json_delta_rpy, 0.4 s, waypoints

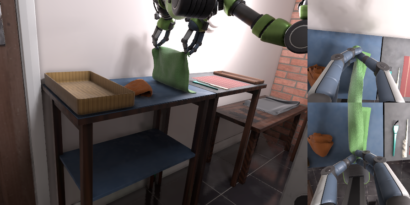R 465 -108 962, 27 -1 -96, -1 -100 1, 0, tips 0 -15 143, 12 0 146, -12 0 145. L 672 -108 963, 41 0 -91, 0 -100 0, 0, tips 0 3 144, 12 0 147, -12 -10 147. Base. Camera -157 603 1026, 72 -62 -32, -63 -77 9

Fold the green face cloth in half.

{"right": {"position": {"x": 0.3, "y": 55.5, "z": -64.6}, "rotation": {"roll": 0.3, "pitch": 11.1, "yaw": 0.0}, "thumb": {"thumb_x": 0.0, "thumb_y": 16.1, "thumb_z": -7.0}, "index": {"index_x": 0.0, "index_y": -14.1, "index_z": -8.1}, "middle": {"middle_x": 0.0, "middle_y": -12.6, "middle_z": -6.8}}, "left": {"position": {"x": 0.4, "y": 56.0, "z": -61.8}, "rotation": {"roll": 0.0, "pitch": -0.1, "yaw": 0.0}, "thumb": {"thumb_x": 0.0, "thumb_y": -7.1, "thumb_z": -3.1}, "index": {"index_x": 0.0, "index_y": 8.0, "index_z": -4.0}, "middle": {"middle_x": 0.0, "middle_y": 8.0, "middle_z": -3.1}}, "base": {"forward": 0.2, "left": -0.1, "turn_left": 0.0}}
